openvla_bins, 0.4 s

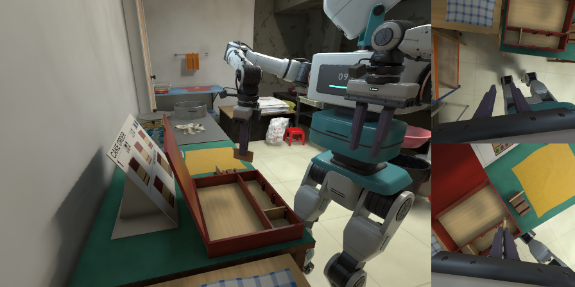R 99 28 766, -3 92 39, 46 -33 82, 5. L 383 12 556, 3 93 38, -48 -32 82, 40. Base. Camera 1260, -2 -93 -38

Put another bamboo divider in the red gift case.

165 174 83 129 32 95 0 128 128 128 128 128 128 79 128 128 128
